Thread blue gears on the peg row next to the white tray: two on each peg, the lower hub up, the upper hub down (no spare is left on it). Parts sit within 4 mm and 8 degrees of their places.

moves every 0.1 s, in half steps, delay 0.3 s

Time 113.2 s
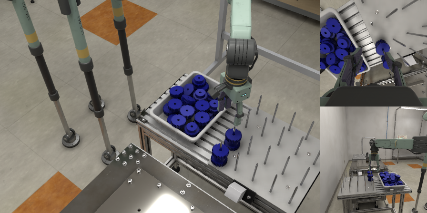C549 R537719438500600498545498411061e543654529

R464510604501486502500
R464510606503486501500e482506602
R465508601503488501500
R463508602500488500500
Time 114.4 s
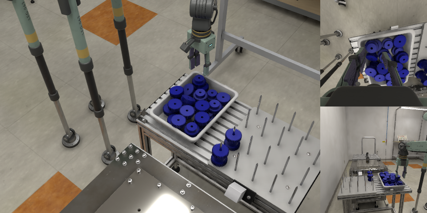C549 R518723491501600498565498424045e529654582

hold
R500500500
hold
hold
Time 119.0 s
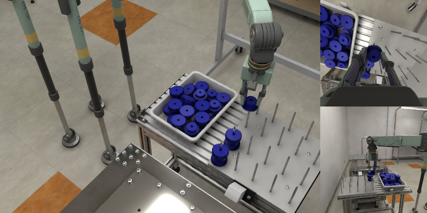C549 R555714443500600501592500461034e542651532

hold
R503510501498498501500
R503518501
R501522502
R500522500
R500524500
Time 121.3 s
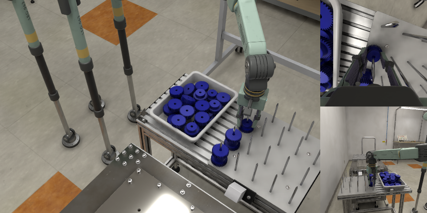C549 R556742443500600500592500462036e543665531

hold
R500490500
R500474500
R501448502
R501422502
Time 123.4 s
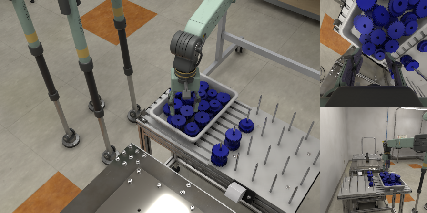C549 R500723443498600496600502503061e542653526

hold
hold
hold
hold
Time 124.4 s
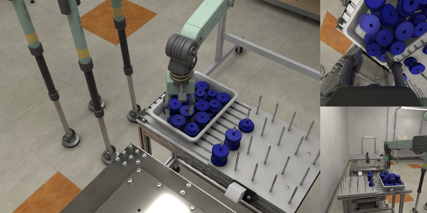C549 R498727443496600496600504504061e542656525

R500514500
R500504500
hold
R500498500500500500460
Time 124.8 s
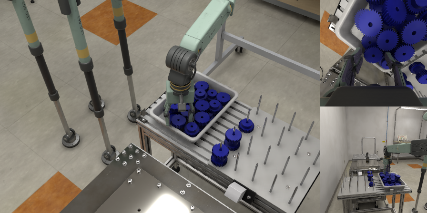C549 R498736443496600496600504504061e542660524

R500500500500500500460
R500502500500500500460
R500502500500500500460
R500502500500500500490
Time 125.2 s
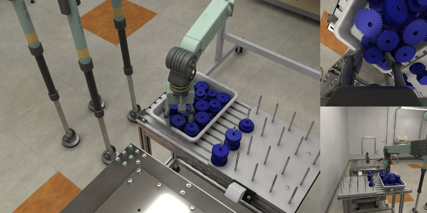C549 R498736443496600496600504504057e542660524

R500502500500500500490
R500502500500500500490
hold
hold
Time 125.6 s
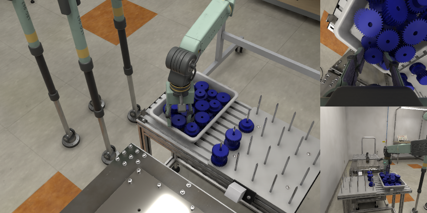C549 R498736443497600496600504504050e542660524

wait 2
R499488498
R499468498
R500440500e499474504
R508420504e500466515
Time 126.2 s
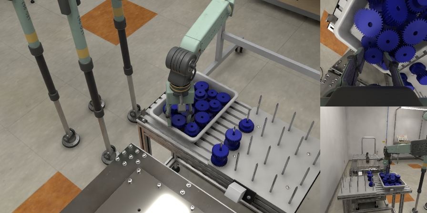C549 R498735443496600496600504504050e542659524

R528416504502504499500e500462521
R554422504502506499500
R580452502502510499500
R602474499501514497500
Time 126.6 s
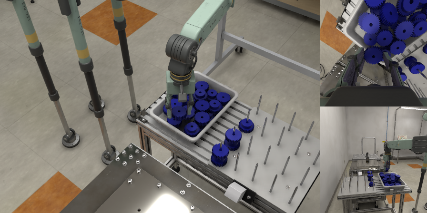C549 R501720443497600496600503503050e542652526

R609494499503514497500
R611500498503514497500
R611504500503514497500
R611504500501514496500
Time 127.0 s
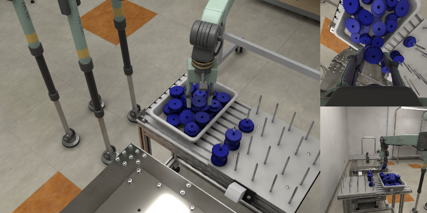C549 R520713443497600498600503494050e542650532

R607502500501514496500
R599502500501514496500
R573502500501510497500
R546502500501506497500
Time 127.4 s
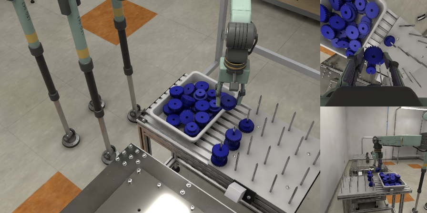C549 R543714443498600499599501484050e542651534

R527500498
R512500498
R504500499
hold
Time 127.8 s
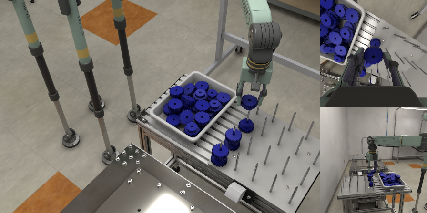C549 R555714443499600500598501479050e542651532

hold
R500500500
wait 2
R500508500500502500500
R500518500
R500522500499502498500
R501522502
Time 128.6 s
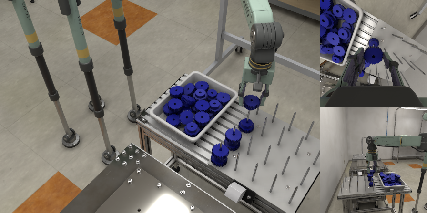C549 R555714443500600500598500479050e542651532

R501524502
R500528500
R499542498
R500556500
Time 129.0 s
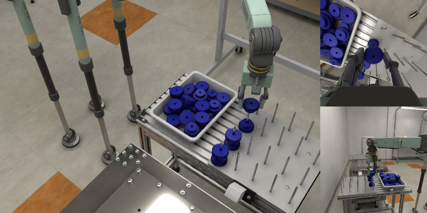C549 R556719443501600500597499477050e543653532

R500556500
R500546500
R500532500
R500522500
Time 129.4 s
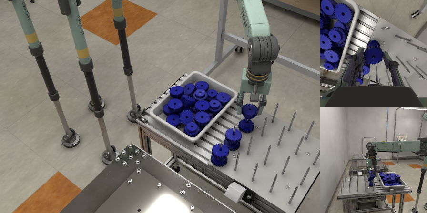C549 R555729443500600500597500477050e543659532

hold
hold
hold
R500502500
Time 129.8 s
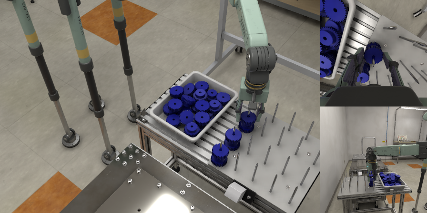C549 R556734443501600500597499477050e543661531

R500502500500500500511
hold
hold
hold
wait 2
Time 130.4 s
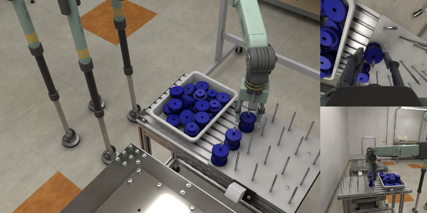C549 R556735443500600500597500477059e543661531

R500492500
R500478500
R498454501
R496428499
R473428494500504500500e499472498
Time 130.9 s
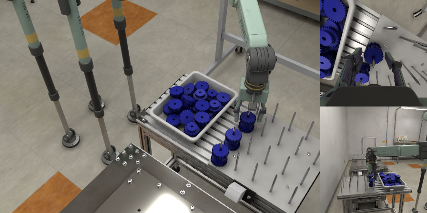C549 R555734443501600500597499477061e543660532

R436456491503512501500e499480490
R407486485503516501484e499492484
R398502482502518499500
R396508483502518499500
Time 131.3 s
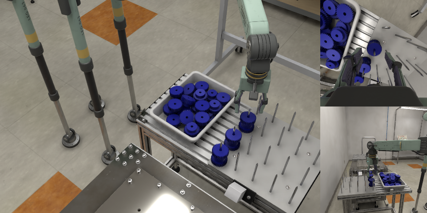C549 R551720442501600500597499475061e543654532

R394512483503520501500
R400510483503518501500
R405510484503516501500
R420508487502514499500
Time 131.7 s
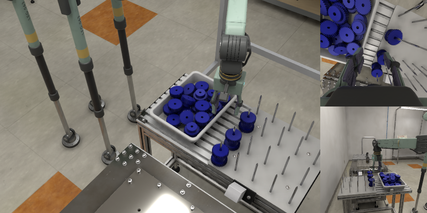C549 R530721439502600501593499463047e542654526

R447506492501510502500
R469502495501506502500
R484502497
R491502499
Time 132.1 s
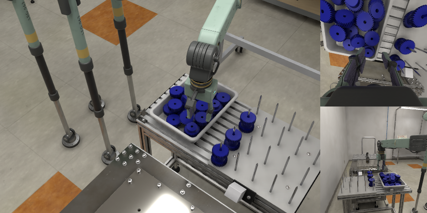C549 R512723436502600503588499452045e541654518

hold
hold
hold
hold
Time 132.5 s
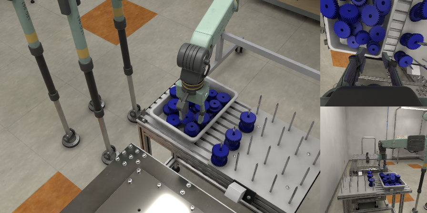C549 R508723435501600503587500451045e541654517

hold
R500516500
R502534499
R502548499
R500550500
R500544500499502498500
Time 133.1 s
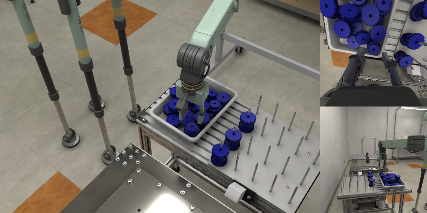C549 R508725435501600503587500451045e541656517

R501530502
hold
R500504500
hold
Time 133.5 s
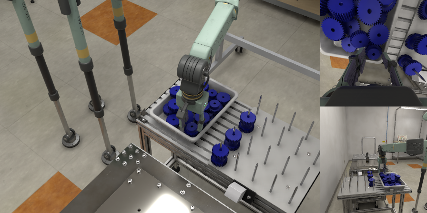C549 R509735435502600503587500450045e541660516

R500500500500500500460
R500502500500500500460
R500502500500500500460
R500500500500500500462
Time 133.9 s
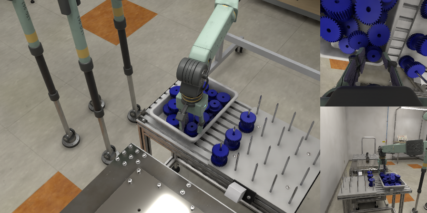C549 R509736435502600503587500450044e541660516

hold
hold
hold
hold
